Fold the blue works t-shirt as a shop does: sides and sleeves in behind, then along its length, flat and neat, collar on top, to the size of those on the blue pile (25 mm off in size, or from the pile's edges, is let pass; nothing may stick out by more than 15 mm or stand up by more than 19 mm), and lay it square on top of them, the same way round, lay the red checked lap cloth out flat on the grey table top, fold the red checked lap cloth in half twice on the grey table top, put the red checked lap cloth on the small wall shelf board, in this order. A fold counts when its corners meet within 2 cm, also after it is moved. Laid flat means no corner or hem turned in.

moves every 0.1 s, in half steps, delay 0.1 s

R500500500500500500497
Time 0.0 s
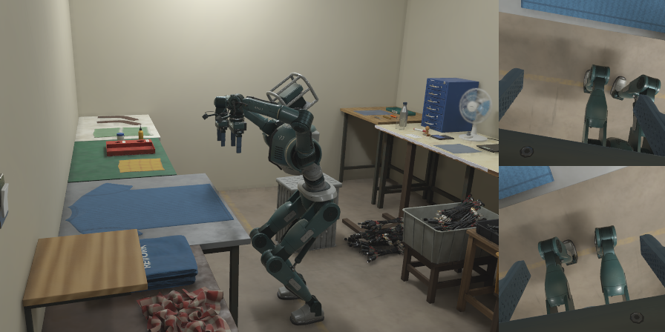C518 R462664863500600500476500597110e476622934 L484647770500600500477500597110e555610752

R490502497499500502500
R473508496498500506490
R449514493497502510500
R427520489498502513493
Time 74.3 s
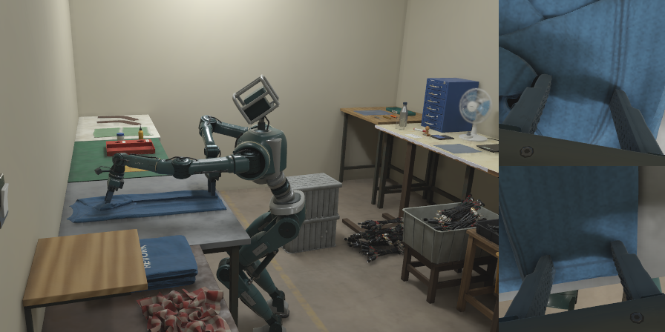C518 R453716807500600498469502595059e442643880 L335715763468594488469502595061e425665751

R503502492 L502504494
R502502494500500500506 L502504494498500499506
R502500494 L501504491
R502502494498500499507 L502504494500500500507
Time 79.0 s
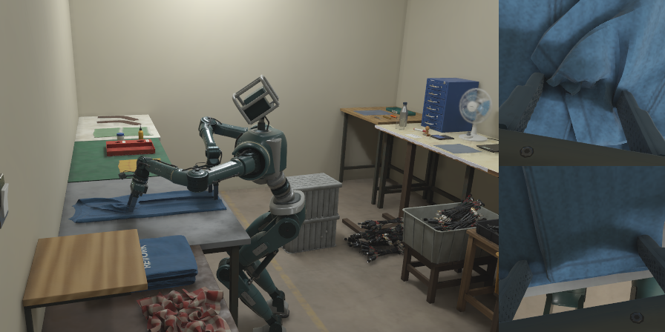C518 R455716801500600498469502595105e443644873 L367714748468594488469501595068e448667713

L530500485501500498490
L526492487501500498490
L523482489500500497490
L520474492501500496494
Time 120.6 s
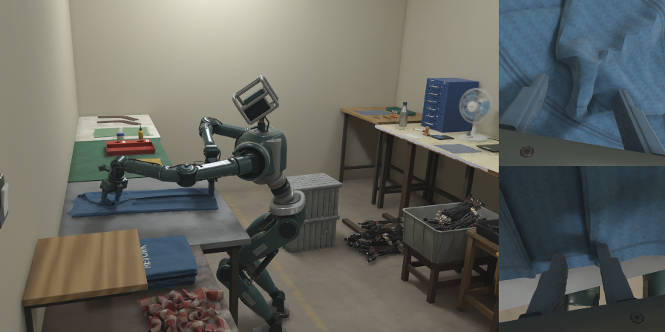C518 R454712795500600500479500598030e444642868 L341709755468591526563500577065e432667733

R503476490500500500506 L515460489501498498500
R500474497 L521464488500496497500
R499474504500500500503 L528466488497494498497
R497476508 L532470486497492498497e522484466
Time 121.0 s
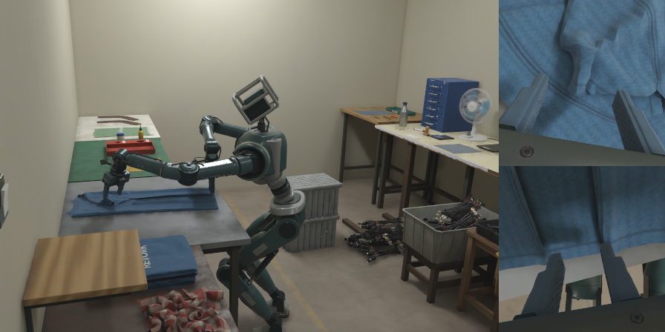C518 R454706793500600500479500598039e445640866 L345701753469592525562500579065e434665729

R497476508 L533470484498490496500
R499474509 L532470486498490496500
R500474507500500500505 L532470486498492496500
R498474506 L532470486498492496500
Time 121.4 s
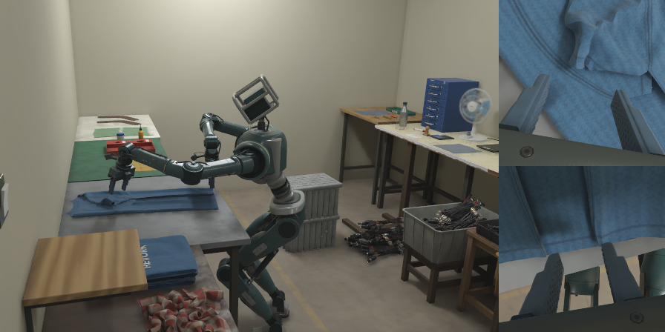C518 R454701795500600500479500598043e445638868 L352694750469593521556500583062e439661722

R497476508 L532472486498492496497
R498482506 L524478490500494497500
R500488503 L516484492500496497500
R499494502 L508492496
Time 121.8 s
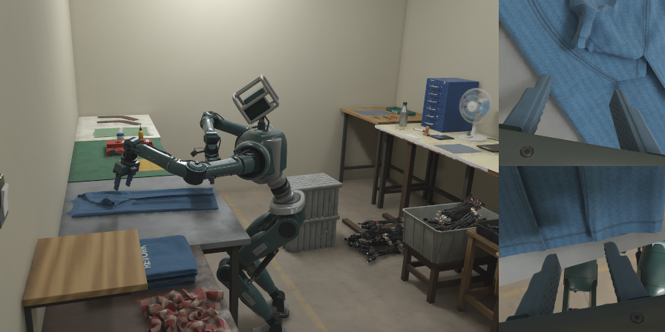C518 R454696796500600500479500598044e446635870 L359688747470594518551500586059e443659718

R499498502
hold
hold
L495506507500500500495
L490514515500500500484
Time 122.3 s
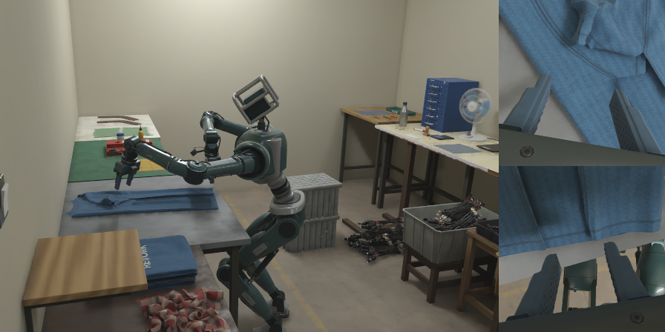C518 R453695796500600500479500598044e446635870 L359688747471594518551500586059e443659718

L483524524500502500500
L477530533500504500487
L475534536499504502500
L474534533499504502488
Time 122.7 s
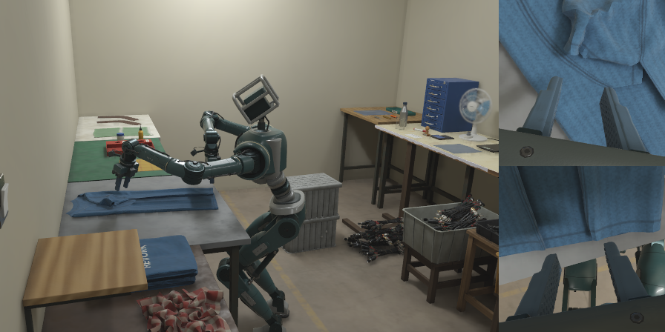C518 R453696796500600500479500598044e446635870 L355693752471594518553499585034e440661721

L475534531500504500500
L474534530500504500491
L472536529500504500500
L474538526500504500497
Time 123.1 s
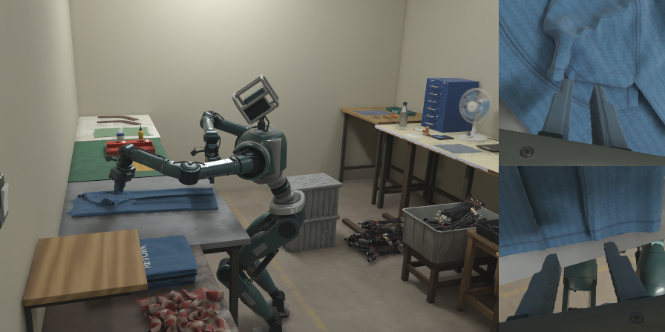C518 R453696796500600500479500598044e446635870 L349701760472594519556500583015e434664729

L479542519500504500500
L482544512e493510517
L489538505
L496526499
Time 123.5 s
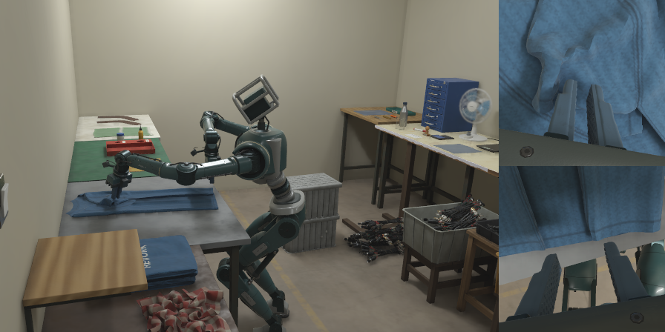C518 R453696796500600500479500598044e446635870 L345709763472594520557500582012e432666734

L500512500
hold
hold
hold
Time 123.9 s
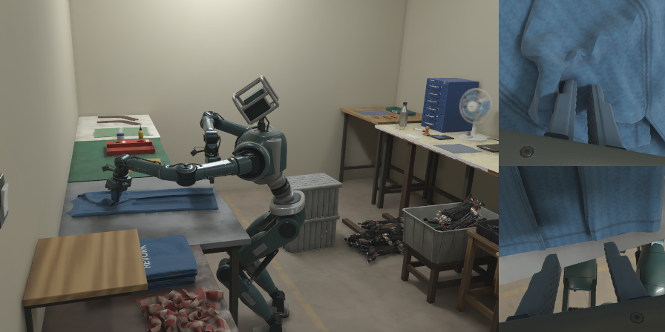C518 R453696796500600500479500598044e446635870 L344713763472594520557500582012e432667734

hold
L500502500
hold
L500502500
L499502502
L499504502
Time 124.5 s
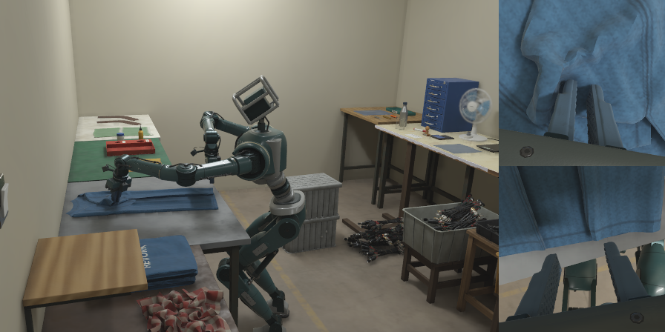C518 R453696796500600500479500598044e446635870 L344713764472594520557500582012e432667734

hold
L498502499
L498502499
L498502499500502500506
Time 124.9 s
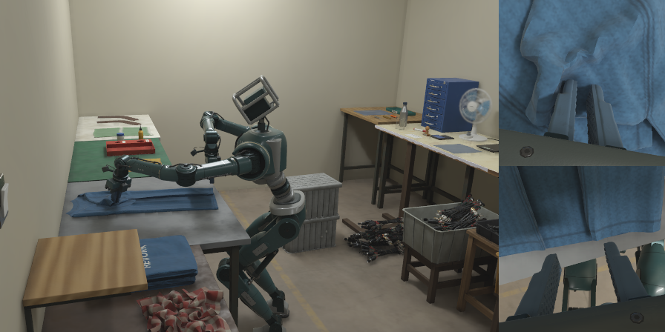C518 R453696796500600500479500598044e446635870 L344714763472594520557500582012e431668734

L497502498
L495500497500500500509
L496500495
L496500495500500500506
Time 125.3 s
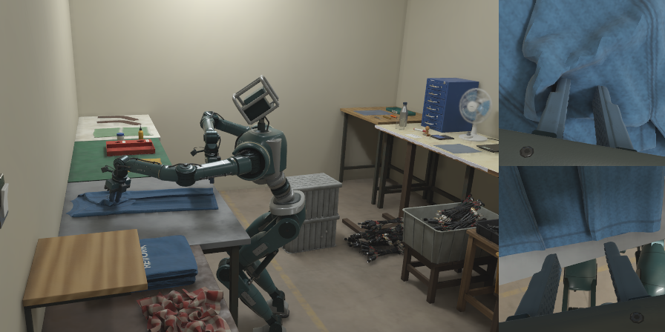C518 R453696796500600500479500598044e446635870 L343714763472594520558500582024e431668735

L496500495
L496500495500500500506
L496500492
L496500492500500500507
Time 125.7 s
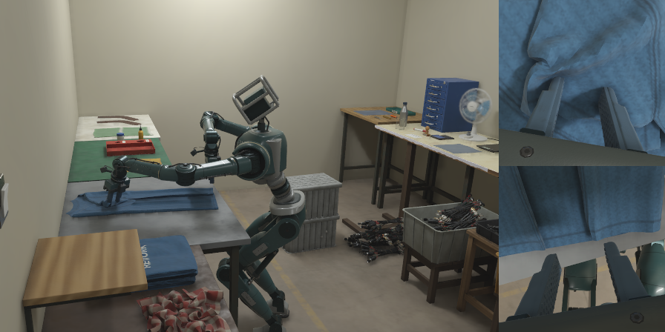C518 R453696796500600500479500598044e446635870 L342714762472594520558500582036e431668735

L496500495
L496500495500500500506
L495500494
L495502494500500500506
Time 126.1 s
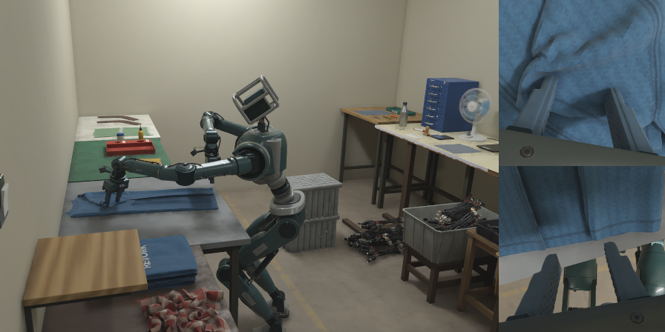C518 R453696796500600500479500598044e446635870 L342714760472594520558500582048e430667736

L496502495
L496500495500500500506
L496500495
L496500495500500500506
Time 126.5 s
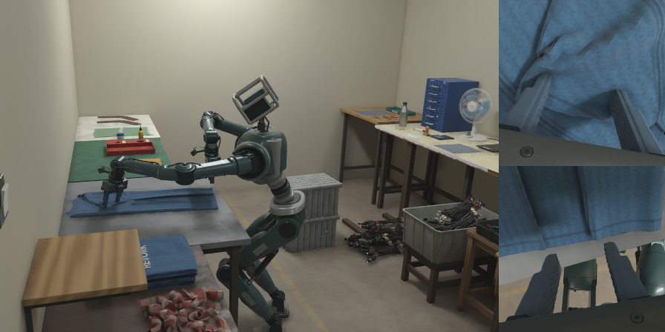C518 R453696796500600500479500598044e446635870 L341714759472594520558500582060e430667737

L495502494
L495502494500500500507
L496500495
L496500495500500500506
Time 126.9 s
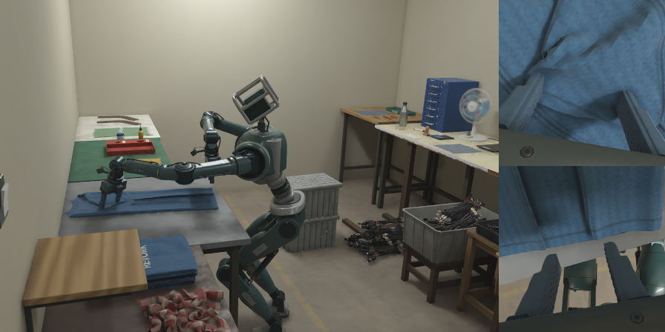C518 R453696796500600500479500598044e446635870 L340714758472594520558500582073e429667738

L495502494
L495502494500500500506
L496500495
L498500496
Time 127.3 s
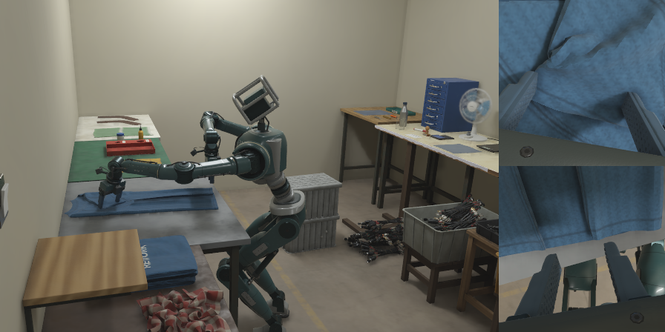C518 R453696796500600500479500598044e446635870 L339714757472594520558500582085e429667740

hold
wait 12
L501492498
L503480500499500502497
L506468499499498502500
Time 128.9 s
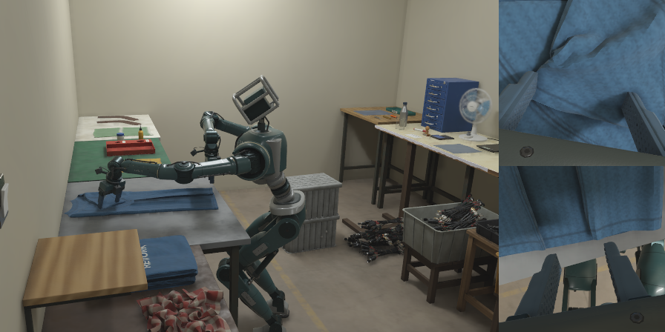C518 R453696796500600500479500598044e446635870 L339714756472594520558500582085e429666740

L510460500500498500497
L518458498500498500500
L527462497500496500497
L530464496500494500500
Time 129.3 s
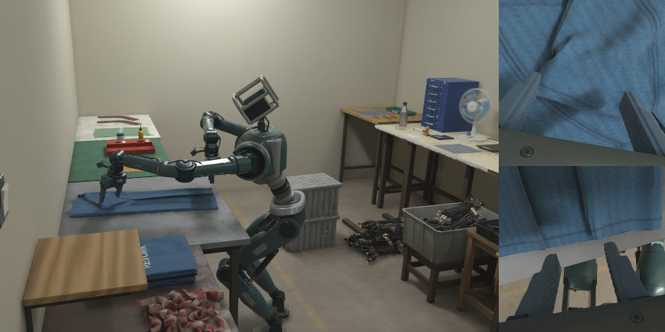C518 R453696796500600500479500598044e446635870 L341706756471594519557501582079e430664736

L528464498500494500496
L528464498500494500500
L527466497500494500500
L522472496
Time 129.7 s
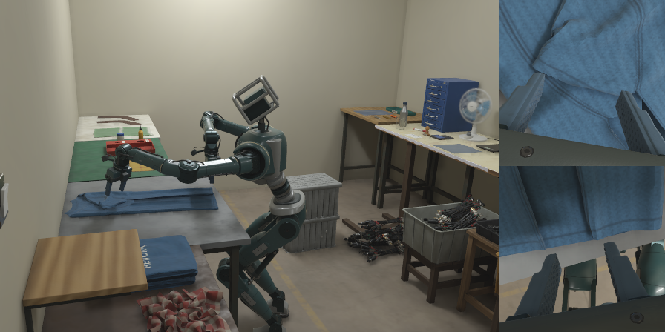C518 R453696796500600500479500598044e446635870 L348698756470594518553501585072e435662728

L516480499501498498500
L507490500
L503498500500500500497
hold
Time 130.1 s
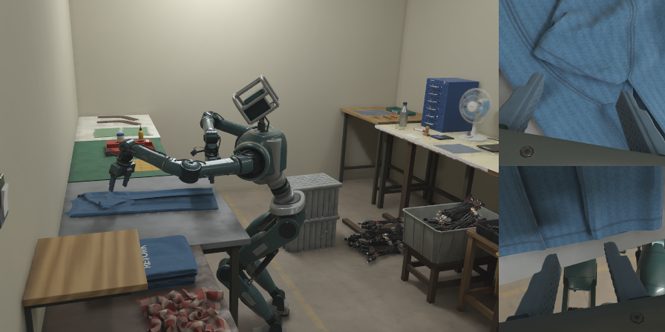C518 R453696796500600500479500598044e446635870 L351693755470594517551500586072e437661725

hold
hold
hold
B497500504
B488500513
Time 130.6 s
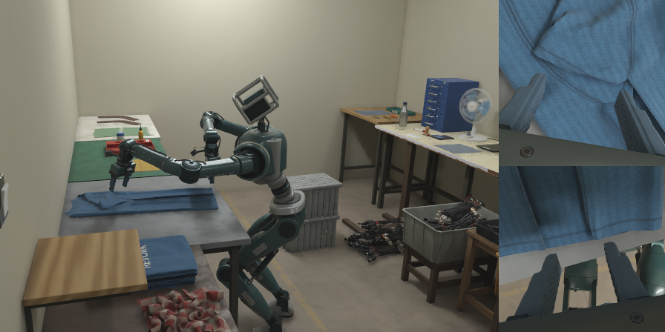C518 R453696796500600500479500598044e446635870 L351693755470594517551501586069e437661725

B474500527
B461499541
B450498553
B443497560
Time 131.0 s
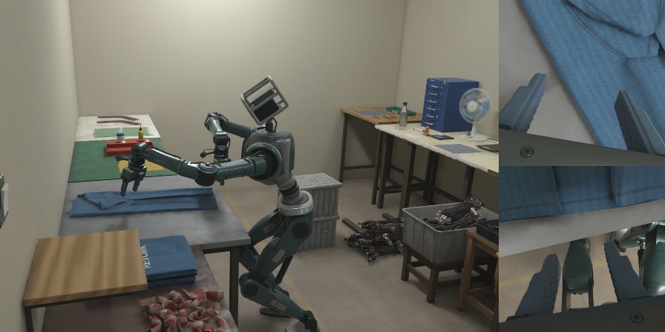C518 R469696789500600500469500595044e452635863 L371693738469594514543501590069e454661718

L502498501500500500500 B439496564
B438496567
B441496565
B446497558
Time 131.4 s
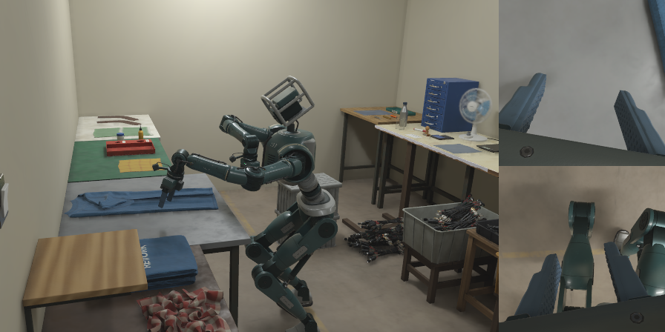C518 R508695777500600500449500586044e478635845 L424693706466594507522500598069e515661704

B454498549
B464499538
B477499525
B491499511
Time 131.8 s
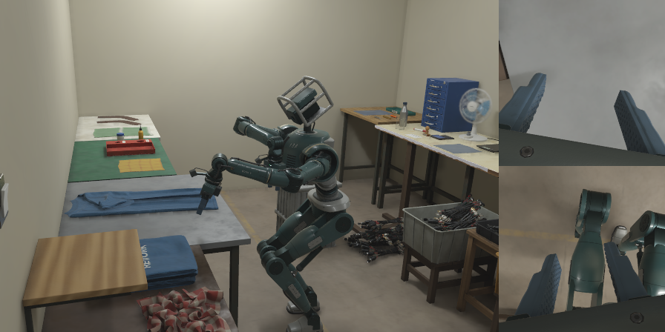C518 R530695774500600500440500580044e490635839 L454693694465594503510500599069e542661703

hold
hold
hold
hold
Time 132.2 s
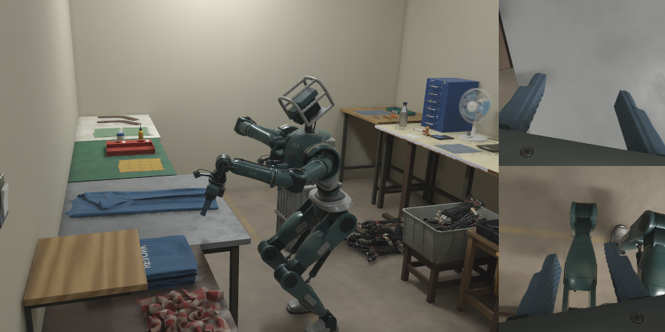C518 R531696774500600500439500579044e492635838 L456693693466594503509500600069e546661703

hold
hold
R492500504500506500503 L501500508498504499500
R481502509497514500506 L503502520496508499504
R468502517496524502500 L504504532493514500500
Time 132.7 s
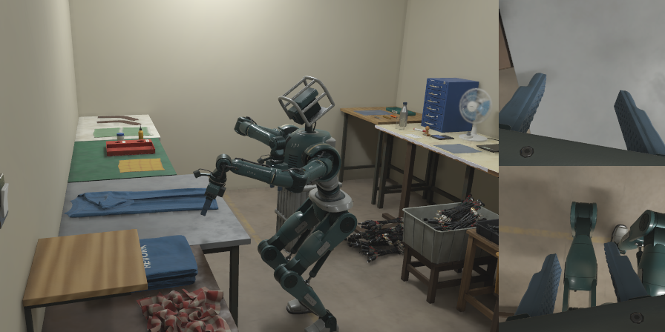C518 R530696775500600500440500580045e492635838 L456693694466594503510501599069e546661703

R461502521494532501504 L507506539493518500503
R457502523494534501500 L508506545494520498500
R454504524493534503504 L506504546492520497500
R454504524493534503500 L506504546491520499500
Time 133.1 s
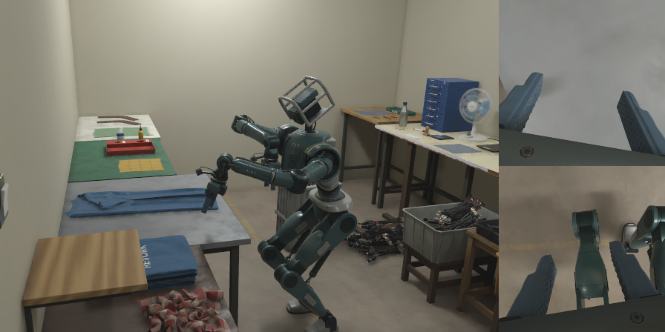C518 R521696780498600495462503592058e486634849 L458694703467594502525507597075e548662702

R455504525496534502504 L506504546491520499505
R455504525496536502500 L508506545493522500500
R454502524493534503504 L508506545494522498500
R454502524493534503500 L508504545492520497500
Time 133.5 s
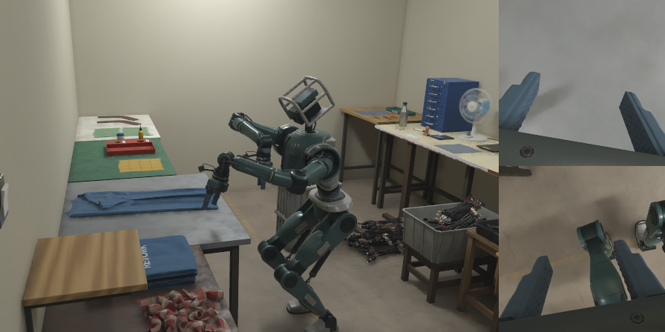C518 R513697784495600493484507599062e484633855 L459695712468595501538512592080e548662702

R454504524494534501504 L508504547491520499505
R457504523496534502500 L506506546491520499500
R457502523496534502504e496490537 L508506545492520497500e492494504
R454502524493534503500e498490538 L508504545492520497500
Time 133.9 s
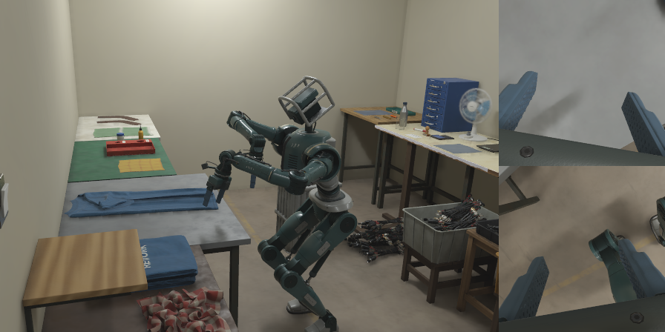C518 R502698790491599490513511598074e481632866 L460697723469595499553518583085e546662703

R454502524493534503504 L508504545493520500504
R455504525495534504500 L506506546493520500500
R455504525494536501505 L506506546491520499503
R453502525494536501500 L506504543491520499500
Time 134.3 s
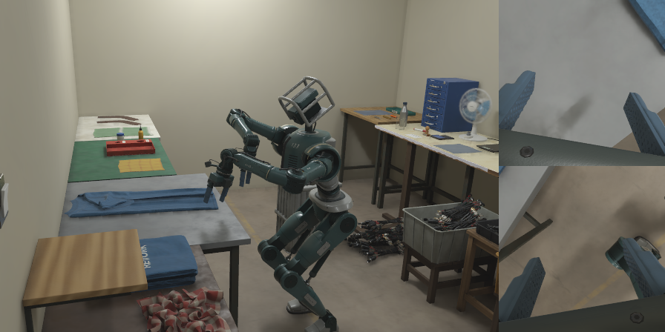C518 R493698795487598488535516592078e481631872 L462697732470595498564521574089e545662704

R453502525493534503504 L506504543491520499500
R455504525495534504500 L508504545492520497500
R455504525496534502504 L506504546492520497504
R455502525494534501500 L506504546491520499500
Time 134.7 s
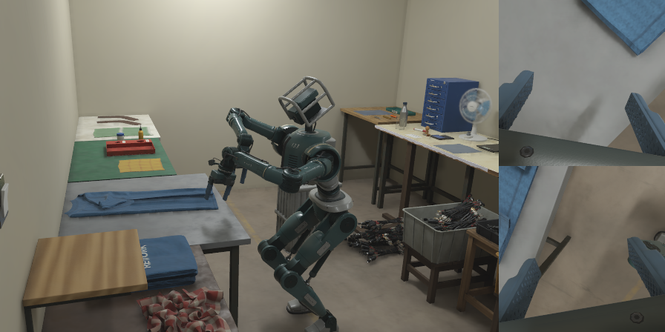C518 R483699800482598488558521579087e480632879 L463698742471596497575525562092e541662706

R455502525493534503504 L508504545491520499503
R455504525495534504500 L508504545493520500500
R454504526496534502504e502496521 L506506543493520500500e484492513
R454502526494534501500 L508506545492520497500
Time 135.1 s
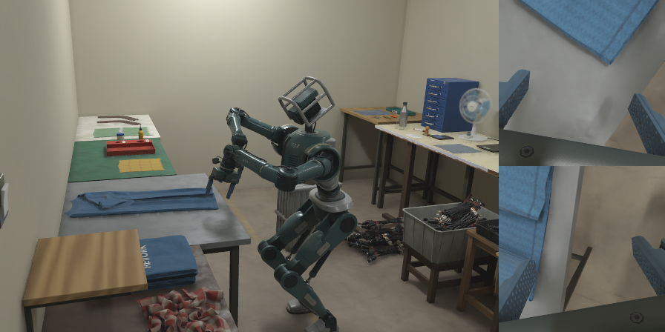C518 R473700806477597489576525560095e480632885 L465699752471596495583528548099e537662709

R454502526493534503504 L508504545492520497505
R455504525493534503500 L506506546491522499500
R457508523493534503504 L506508543491520499503
R467524518496526502500 L505524535494514498500
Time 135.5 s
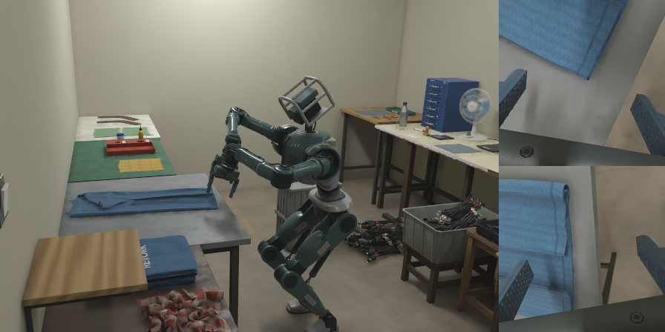C518 R463700811474596491588528538103e480633889 L466701762471596493590529532104e533661713

R479542512499516502500 L504542522497510500503
R488548506500508500500 L501548508
R496538502 L499540502500502500500
R500522500 L500524500
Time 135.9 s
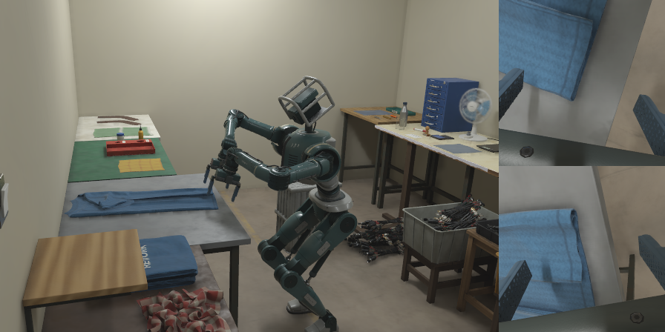C518 R458708814472596493593529524107e479637890 L467708767471595493592530524110e530664715

hold
hold
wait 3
L499498502
hold
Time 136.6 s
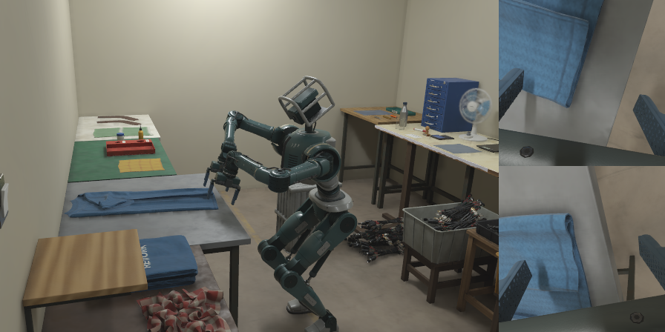C518 R458711814472596493593529524107e478638890 L467711767471596493593530524110e530665715

hold
hold
R500508500 L500508500
R499516502 L500516500
R499526502 L503526500
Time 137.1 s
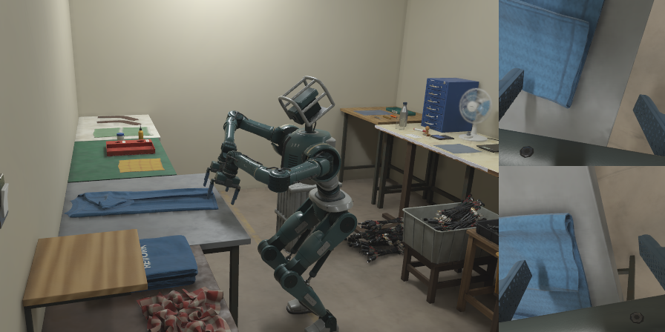C518 R458711814472596493592529524107e478638890 L466711767471595493592530524110e530666715

R499530502499500502500e498506496 L503532500
R499528502 L502528501
R499520502 L502520501
hold
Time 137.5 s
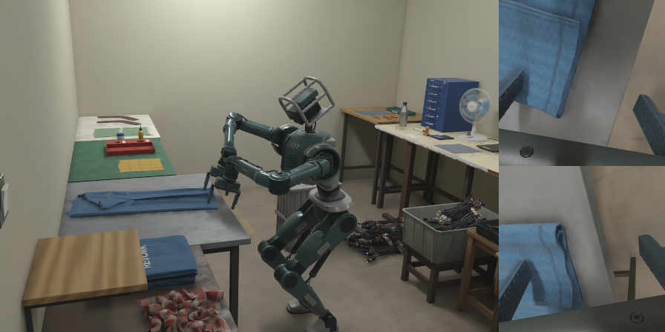C518 R457717814471595492592530524107e477640889 L467717767471596493593530524110e531669715

L500502500
R500500500
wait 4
R500502500 L500502500
L500504500
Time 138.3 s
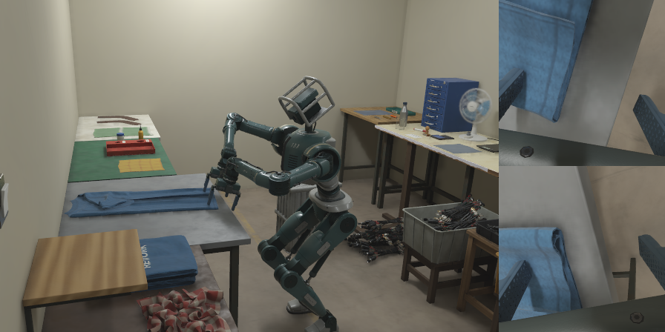C518 R457719815471595492592530524107e477641889 L467718767471596493593530524110e531669715

R498502499
R498502499 L498502499
R500504500 L498502499
L500504500
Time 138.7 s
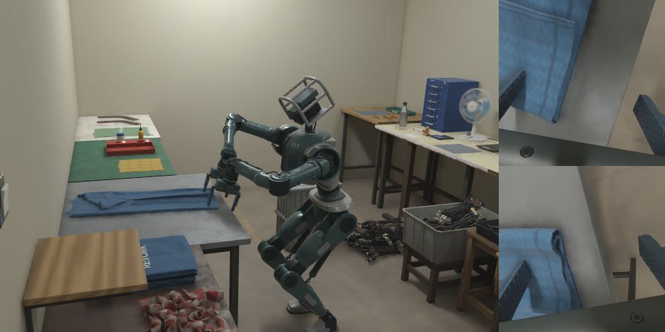C518 R457719815471595492592530524107e477641889 L467719767471596493592530524110e531669715

R498502499 L500504500
R498502499
L498502499
R500502500
L500502500
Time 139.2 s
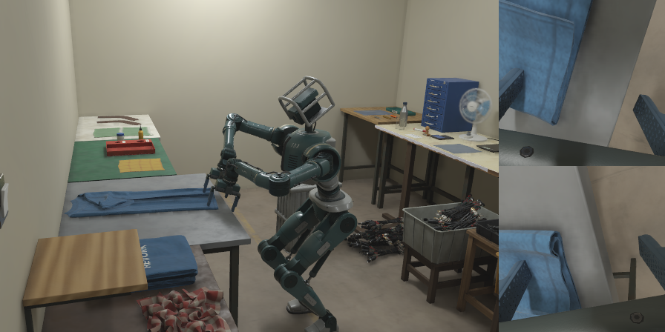C518 R457720815471595492592530524107e477641888 L467720767471596493592530524110e531670715

hold
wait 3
R498502499 L499502502
R498504499 L497504500
L498504499
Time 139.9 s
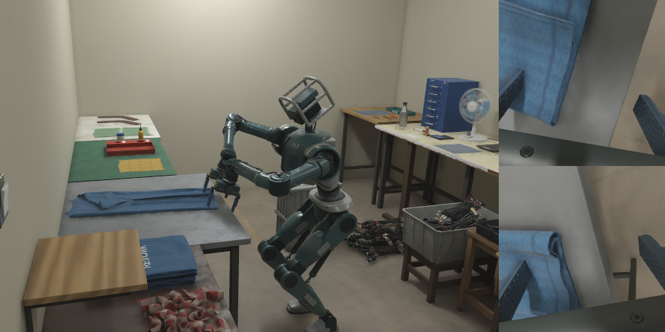C518 R457720814471595492592530524107e477642888 L466720767471595493592530524110e531670715

R499504502 L500504500
L500506500
R500504500
R500504500
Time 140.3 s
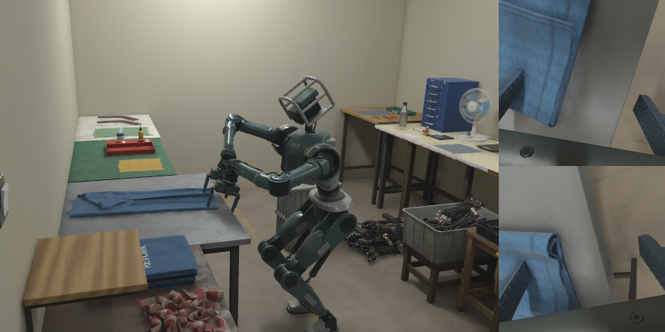C518 R457720814470595492592531524108e477642888 L466721767471595493592530524110e531670715

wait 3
R502504501 L503504500
R506504502 L507504500
R510504503 L513506502
R514506505 L518506506
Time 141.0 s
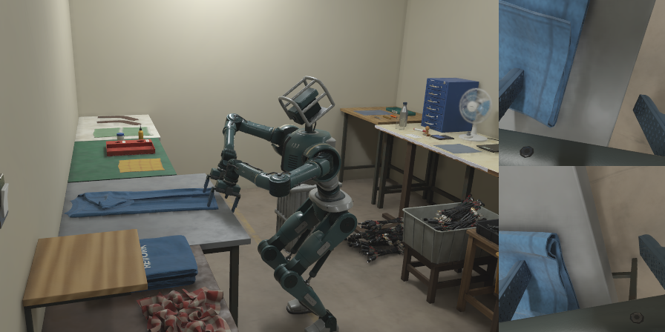C518 R457720815470595492592531524108e477642888 L467721767470595493592531524110e531670714

R517506504 L523508506
R520508507 L525508506
R523508506 L529510508
R524508507 L531512508
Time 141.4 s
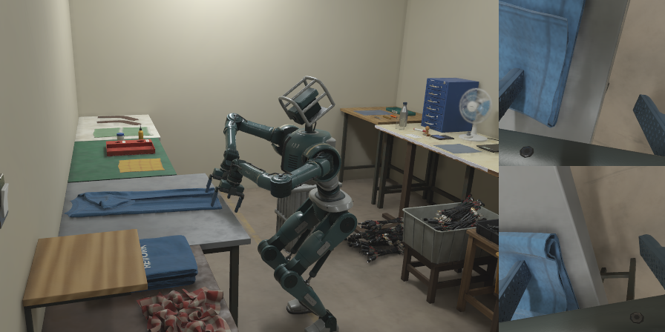C518 R461721815469595492592532524108e477641889 L472721769470595492592531524110e532671713

R526510509 L533512509
R526512509 L534514507
R526512509 L536514508
R526512509 L533514509
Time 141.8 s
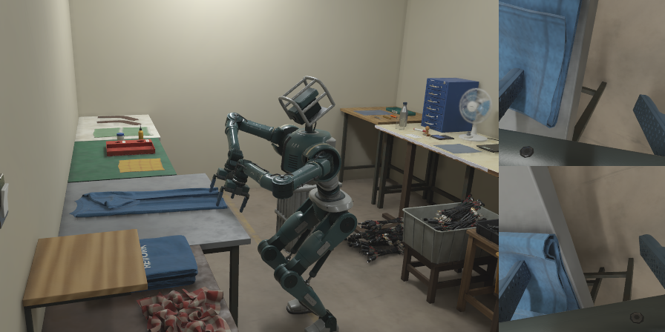C518 R465721817469595492592532524109e477641890 L478721770469595492592532524110e534671712

R523512509 L531516508
R521512508 L528516505
R519512508 L525516506
R515512506 L521514505
